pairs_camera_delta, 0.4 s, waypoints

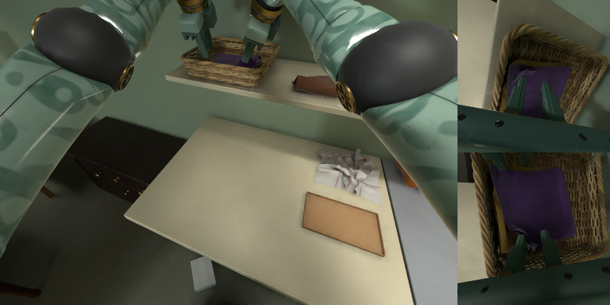R 53 -284 512, -20 23 95, 25 -93 28, 24. L -64 -307 530, 14 31 94, 27 -93 27, 24. Base. Head 6 46. Camera 1405, 0 -70 -72

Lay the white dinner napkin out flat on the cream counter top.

R: position x=-11 y=-30 z=-70 rotation rx=+4.2 ry=+5.1 rz=+3.3 | L: position x=-7 y=-38 z=-61 rotation rx=+4.3 ry=+5.0 rz=+3.3 | base forward=+0 left=+0 turn_left=+0.0
